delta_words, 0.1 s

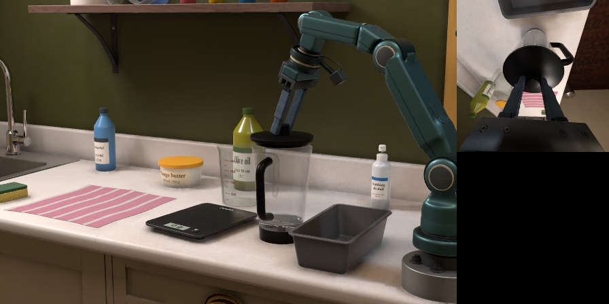R 111 239 1480, -28 93 25, -66 0 -75, 33. Camera 1391, 0 19 98, 100 1 0

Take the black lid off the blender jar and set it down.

R up 16 close 10
